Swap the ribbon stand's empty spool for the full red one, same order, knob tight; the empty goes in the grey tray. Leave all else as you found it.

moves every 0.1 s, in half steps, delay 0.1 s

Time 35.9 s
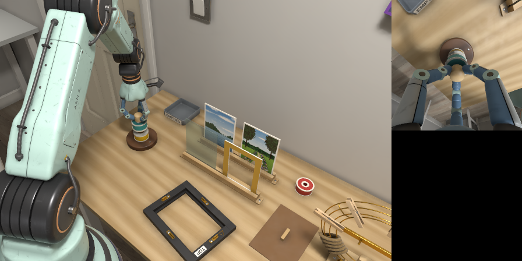C543 R448681467500600500478500402024t500481646i518510646m483509646e444559403

R500498500500502500500
R499484498500508500500
R496470495500516500500
R483470485500526500500
R469480476500532500500
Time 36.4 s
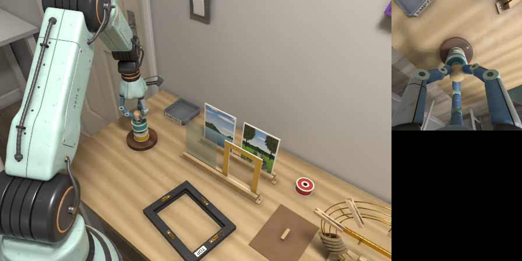C543 R447676466500600500469500405024t500481646i518510646m483509646e443556400

R460488470500534500500
R457496467500536500500
R456500466498538501500
R456502466498538501500i478487486m519491489
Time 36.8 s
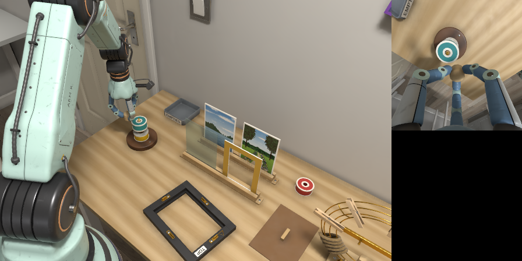C543 R438675459500600500445500416024t500481646i518510646m483509646e439551396

R457508467500536500500
R460516468500536500500
R462526471500536500500
R469536476500536500500
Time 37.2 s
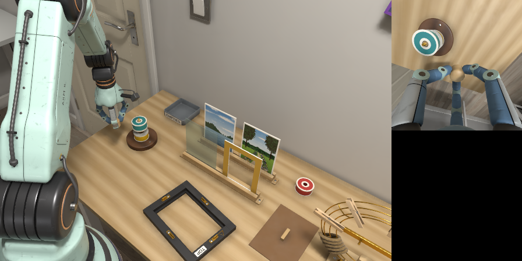C543 R429677452500600500424500435024t500481646i518511646m483509646e435550395

R478546481498538501500
R485552487498538501500
R490554493500536500500
R494556495500536500500
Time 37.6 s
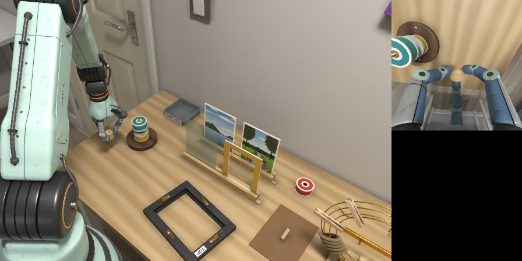C543 R424688448500600499409500460024t500481646i518511646m483509646e433555400

R498556497500536500500
R500556500502534499500
R500552500502520499500
R500548500
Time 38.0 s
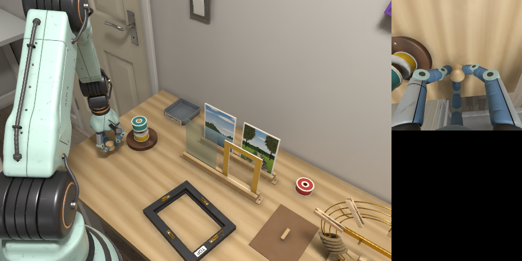C543 R424700448500600499401500484024t500481646i518511646m483509646e433563407

R500534500
R500522500501500502500
R500510500
Ri478487486m518491490
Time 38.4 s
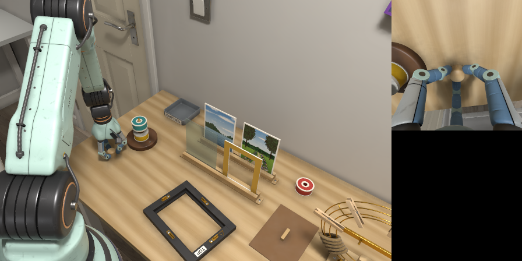C543 R424707448500600500401500485023t500481646i518511646m483509646e433567409

hold
R500502500
Rt500512495i483490491m514493493
R500502500500502500500t500504498i494496497m505497498
R500502500500506500500t500499500i501500500m499500500
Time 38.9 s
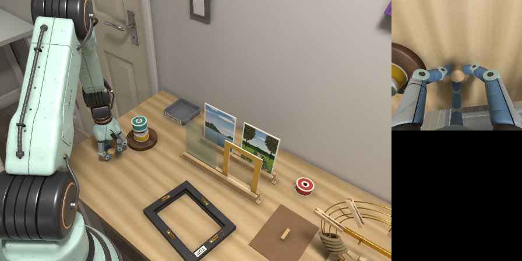C543 R424707448500600500401500486025t500480646i518511646m482509646e433567409

Rt500497500i502501500m497501500
R500500500t500495500i504502500m496502500
R500498500t500482500i515509500m485509500
R500492500t500480500i517510500m483511500
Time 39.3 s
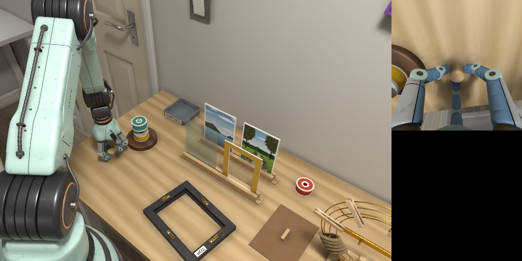C543 R424707448500600500401500488038t500473646i523514646m477512646e433567409

R500480500t500485500i513507500m487509500
R500468500t500494500
R500450500500508500500
R500434500500518500500
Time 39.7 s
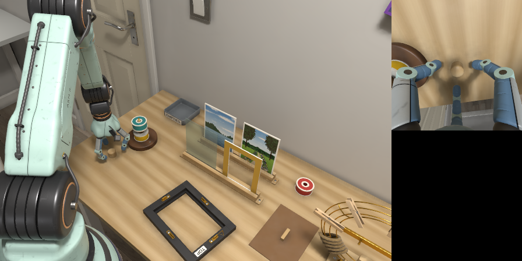C543 R424699448500600500400500490068t500458646i536521646m464521646e433561406

R505418504499526498500
R513410510499530498500
R527420522500530500500
R544438534498528501500
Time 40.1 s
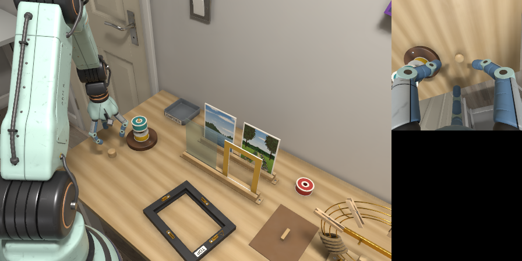C543 R428680451500600500401500514068t500458646i536521646m464521646e435551396

R559462548498528501500
R571484556500530500500
R570500555499528498500
R559508548499526498500
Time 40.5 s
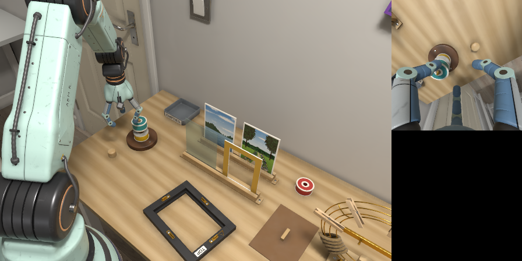C543 R441676461499600499406500533068t500458646i536521646m464521646e441554398

R543526533502522499500
R527542522502520499500
R513548510502518499500
R502544503502514499500
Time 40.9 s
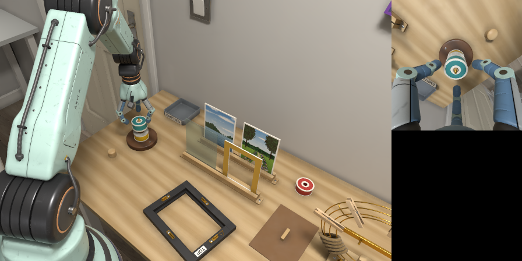C543 R448684467500600499412500548068t500458646i536521646m464521646e445561404

R500532500500510500500
R500520500500506500500
hold
hold
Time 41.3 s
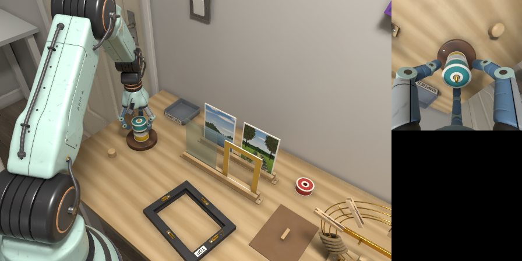C543 R448689467500600499415500552068t500458646i536521646m464521646e445564406

hold
Rt500512500i490494500m510494500
hold
Rt500512500i490494500m510494500
Rt500500499i499500500m501500500
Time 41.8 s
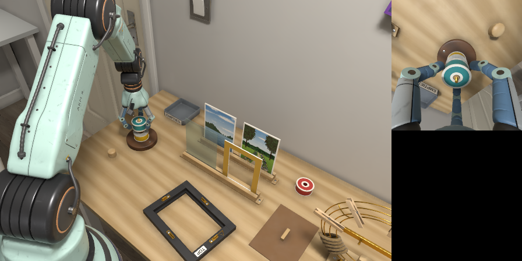C543 R448689467500600500415500552051t500467647i529517647m471517647e445564406

Rt500503498i496498498m505497498
R500502500t500508497i490494496m510494496
Rt500510497i488493495m513492495
Rm512493496
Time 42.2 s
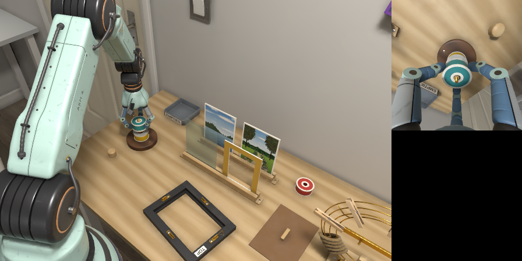C543 R448689467500600500415500552048t500468646i528516646m472516646e445564406

R500492500
R500478500
R500460500500504500500
R499448498500512500500
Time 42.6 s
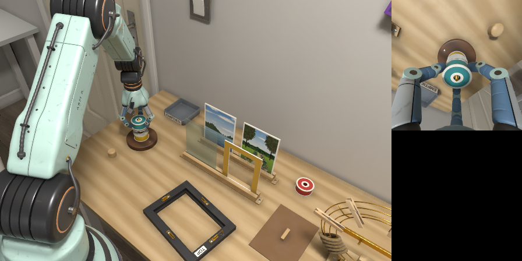C543 R448686467500600500415500552048t500468646i528516646m472516646e445561404

R501448492500516500500
R505456481500516500500
R508472464500518500500
R512488443500520500500
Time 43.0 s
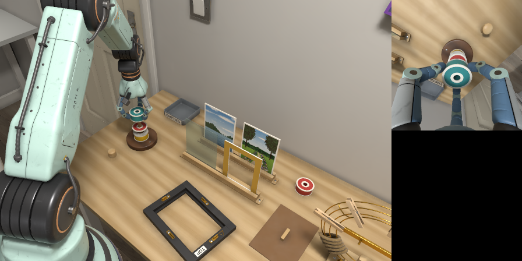C543 R448675464500600500422500562048t500468646i528516646m472516646e445554398

R517500427500524500500
R519506413500530500500
R517520414500532500500
R514540426498530501500
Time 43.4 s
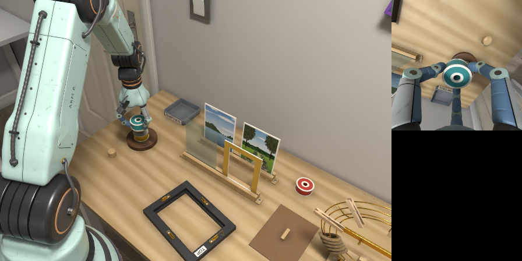C543 R452676447500600501436499577048t500468646i528516646m472516646e447547389

R510562447497530500500
R507580467499530498500
R502584483500526500500
R501576494500522500500
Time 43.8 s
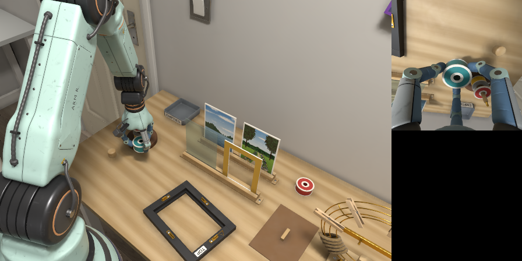C543 R454691436500600500455500589048t500468646i528516646m472516646e451554396

R500562500500516500500
R500550500
R500538500i490493496
R500526500
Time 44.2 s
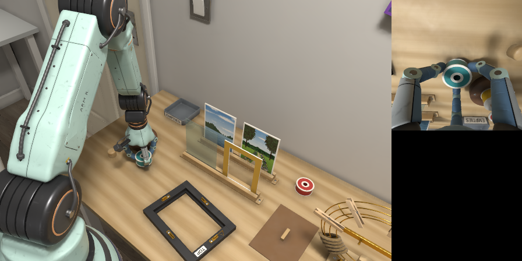C543 R454704436500600500464500593048t500468646i528516646m472516646e452562403

R500514500
hold
hold
hold
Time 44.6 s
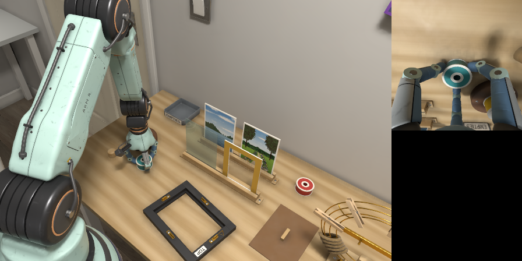C543 R454707436500600500464500593048t500468646i528515646m472516646e452563403

R500500500500502500500t500507498i492495497m508495497
R500500500500506500500t500502499i497498499m503498499
R500498500t500499500i501500500m499501500
Rt500497500i503501500m497502500
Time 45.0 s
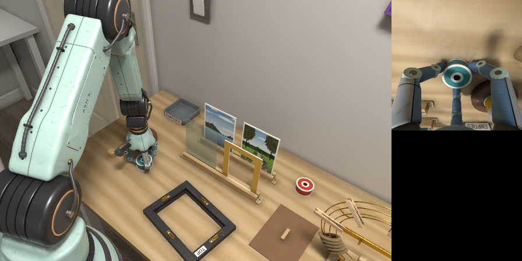C543 R454706436500600500466500594050t500467646i529516646m472516646e452563403

R500496500t500495500i504502500m496502500
R500494500t500492500i507505500m493504500
R500482500i505504501
R500468500
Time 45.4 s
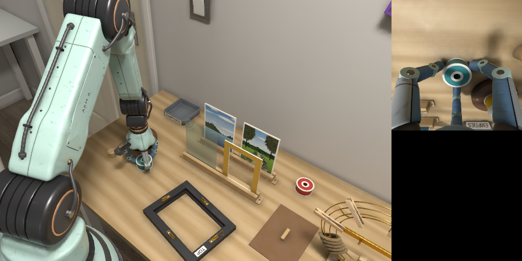C543 R454705436500600500466500594062t500461646i534519646m466519646e452562402

R500452500t500499501
R500436500m499500501
R499420508m500500501
R497414515
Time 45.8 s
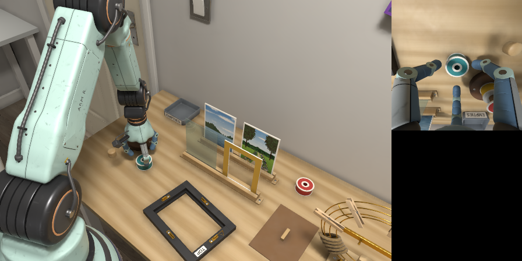C543 R454693436500600500466500594068t500458647i536521647m463521646e450552394

R493422533500498500500
R489438554
R484460575
R484482588
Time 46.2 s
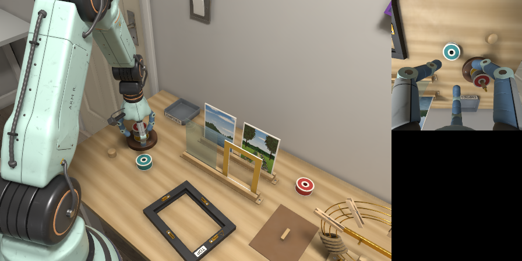C543 R452677445500600500465500594067t500458647i536521647m464521647e447548391

R483496586
R486506577500498500500
R488524557
R492542539
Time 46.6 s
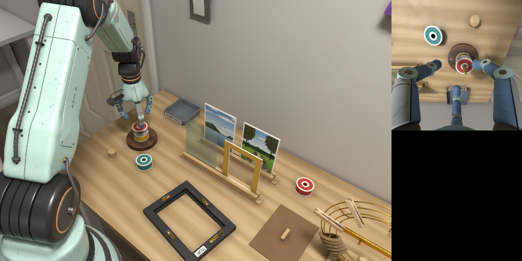C543 R449677463500600499464500593067t500458647i536521647m464521647e445557400

R496554521
R499562506
R500556500
R500544500
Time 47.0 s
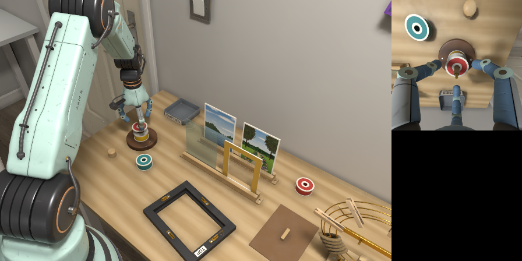C543 R448689467500600499464501593067t500458647i536521647m464521647e445565407

R500530500
R500520500
hold
hold
